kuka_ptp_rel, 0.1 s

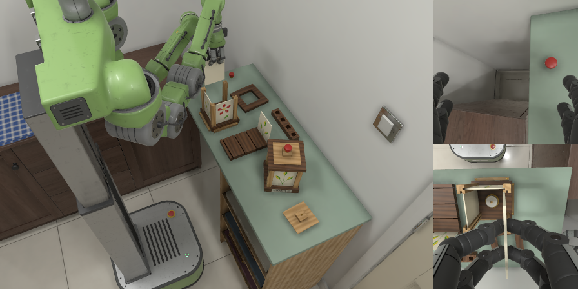R joints -49 44 31 43 106 163 63, 461 236 285, -1 -1 -100, -2 100 -1, 0, tips 18 -6 145, 18 6 146, -18 6 145, -18 -6 145. L joints 29 -6 38 84 28 -97 88, 546 468 162, 48 31 -82, 5 -95 -32, 126, tips 18 74 147, 18 -74 147, -18 -74 147, -18 74 147. Torso joints 834. Base. Camera 45 -779 1188, 23 56 -80, 92 -39 -1

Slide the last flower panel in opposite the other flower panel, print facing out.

R: PTP_REL {A1 -0.04, A2 0.24, A3 -0.87, A4 0.49, A5 0.49, A6 -0.54, A7 0.54}
